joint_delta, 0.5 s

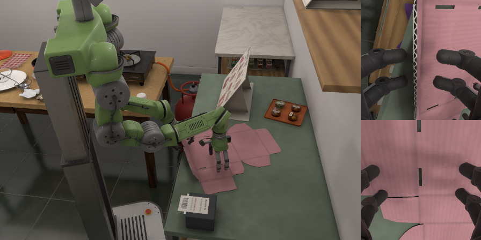R joints -10 -12 59 49 40 -119 -40, 499 -126 36, 0 0 -100, 0 100 0, 96, tips 18 -58 147, 18 55 146, -18 55 147, -18 -55 146. L joints -42 -46 58 84 12 -94 -109, 375 23 36, 41 0 -91, 91 0 41, 31, tips 18 24 131, 18 -23 131, -18 -23 131, -18 24 131. Torso joints 775. Base. Camera 138 -1150 1098, 15 78 -61, 98 -21 -4

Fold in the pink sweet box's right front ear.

R562460586493602395514465t500514499i500477484m500477484r500521486 L499501499499499501501486t500495500i500509500m500509500r500491500 B500500500
